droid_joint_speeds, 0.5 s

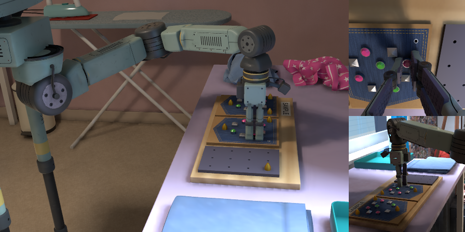R joints -54 100 84 91 80 96 -36, 765 74 44, 0 0 -100, -3 -100 0, 14. Torso joints 525. Camera 761 -971 556, -18 90 -40, 98 17 -6

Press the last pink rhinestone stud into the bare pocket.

[0.00, 0.01, -0.01, -0.01, -0.01, 0.01, 0.00, 0.76, 0.002]
